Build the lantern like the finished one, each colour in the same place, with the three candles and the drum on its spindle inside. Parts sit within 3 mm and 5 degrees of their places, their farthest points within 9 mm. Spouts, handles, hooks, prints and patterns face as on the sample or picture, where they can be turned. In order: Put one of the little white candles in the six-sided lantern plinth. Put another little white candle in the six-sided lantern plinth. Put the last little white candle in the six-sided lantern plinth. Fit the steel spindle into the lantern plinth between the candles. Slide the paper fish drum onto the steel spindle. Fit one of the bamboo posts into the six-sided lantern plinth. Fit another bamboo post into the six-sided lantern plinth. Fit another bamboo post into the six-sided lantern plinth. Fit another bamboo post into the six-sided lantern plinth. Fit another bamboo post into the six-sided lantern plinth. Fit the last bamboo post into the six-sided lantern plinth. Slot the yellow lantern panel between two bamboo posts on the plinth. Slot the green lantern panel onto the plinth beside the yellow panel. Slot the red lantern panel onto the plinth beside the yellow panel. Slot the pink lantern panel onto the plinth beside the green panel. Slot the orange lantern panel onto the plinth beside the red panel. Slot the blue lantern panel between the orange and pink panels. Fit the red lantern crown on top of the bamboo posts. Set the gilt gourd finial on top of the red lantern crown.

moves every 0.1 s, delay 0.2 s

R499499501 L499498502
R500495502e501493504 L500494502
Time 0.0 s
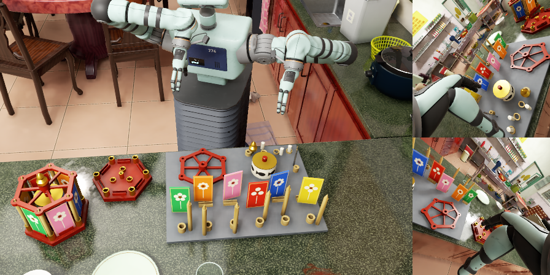C543 R481690525500600500470500405081t513490603i518589604m503590605e414639563 L569698504500600500530500595081t513510603i518411604m503410605e635683561

R500486503499500500500e504479512 L500486503499500500500e501486503
R500479504e505470516 L500479504e501476505
R500479504e505470514 L500479503e501473504
R499485501e504477509 L499484501e500476502
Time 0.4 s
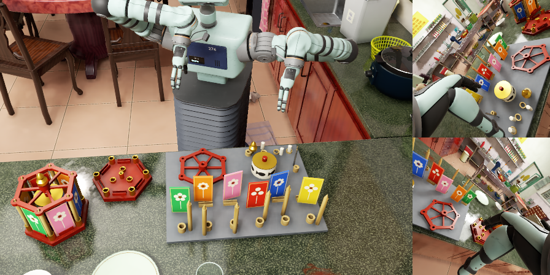C543 R481684526500600499470499405081t513490603i518589604m503590605e416631567 L569692505500600499530501595081t513510603i518411604m503410605e635677563

R498494498501500500500e502488504 L498493499e500486500
R498500498e502496501 L498500498501500500500
hold
R499498500
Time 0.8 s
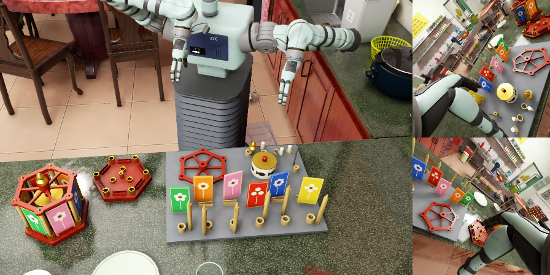C543 R481682525500600501470500405081t513490603i518589604m503590605e417624570 L569690504500600501530499595081t513510603i518411604m503410605e636671563

hold
L500497503
B501496503
B503488509
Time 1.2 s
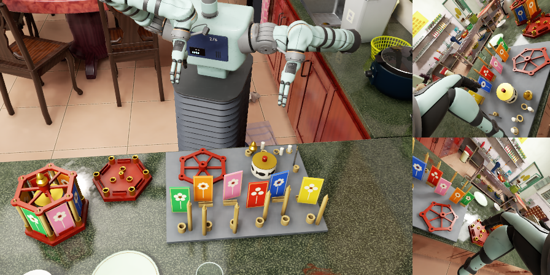C543 R481682525500600500470500405081t513490603i518589604m503590605e417624570 L569690504500600500530500595081t513510603i518411604m503410605e636671563

B506477516
B509466524
B511457530
R496499502 B513450536
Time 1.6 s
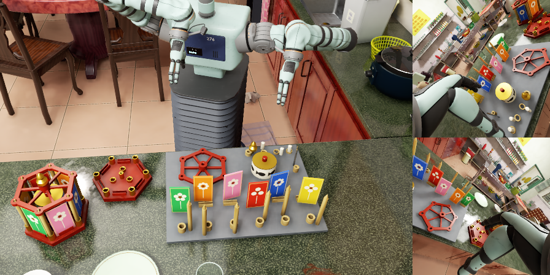C543 R477681524499600500475500403081t513490603i518589604m503590605e409624567 L565690508499600500525500597081t513510603i518411604m503410605e628670569

B515444540
B516440543
B517438544
B517439543
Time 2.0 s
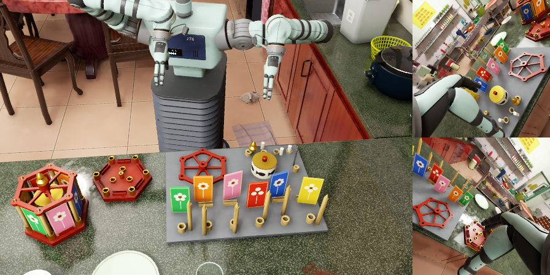C543 R461682520500600500489500401081t513490603i518589604m503590605e392624555 L551690516500600500512500599081t513510603i518411604m503410605e608671584

B516441542
B515445539
B513452535
B511460529
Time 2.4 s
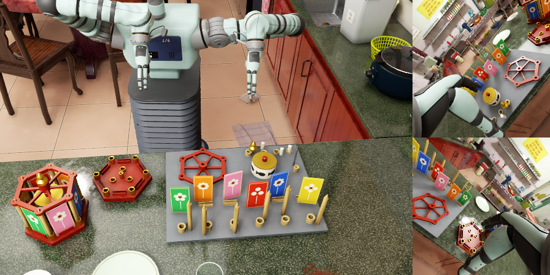C543 R448682515500600500500500400081t513490603i518589604m503590605e375624540 L538689522500600500500500600081t513510603i518411604m503410605e585671598

B508469522
B505479515
B502490507
hold
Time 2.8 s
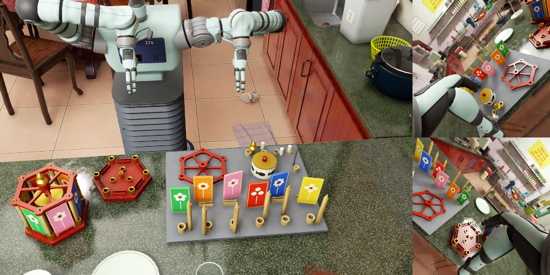C543 R441682511500600500507500400081t513490603i518589604m503590605e366624531 L530689524500600500493500600081t513510603i518411604m503410605e572671604

hold
hold
hold
hold
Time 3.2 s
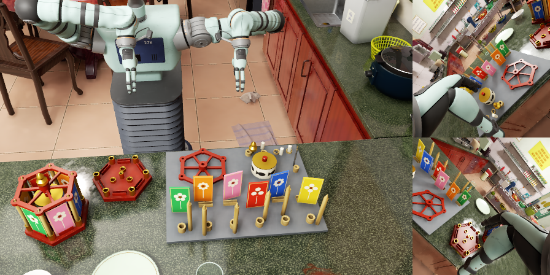C543 R442681512499600500507500400081t513490603i518589604m503590605e366624530 L531690525499600500493500600081t513510603i518411604m503410605e571671604

hold
hold
hold
R489497501 L504501498t500497501i500503501m500504500
